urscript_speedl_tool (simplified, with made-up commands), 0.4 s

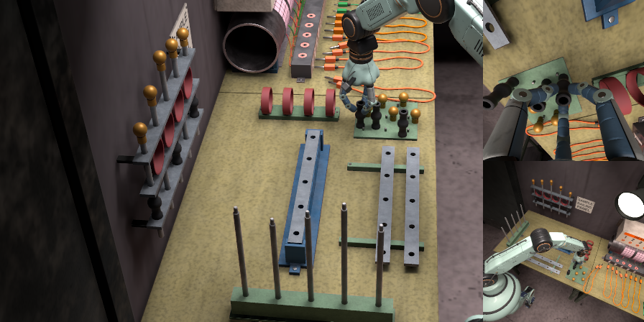R 213 1245 1748, 0 100 0, -50 0 87, 19, tips 0 -17 146, 15 8 147, -16 9 146. Base. Camera 1319, -5 63 78, 100 8 0

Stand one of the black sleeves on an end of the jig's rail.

speedl(in_tool([0.000, 0.000, -0.034, 0.00, 0.00, 0.00]), a=5)
rq_move(248)
set_thumb([0.000, 0.002, -0.001])
set_index([-0.003, -0.001, -0.001])
set_middle([0.003, -0.002, -0.001])
set_base([0.000, 0.000, 0.000])
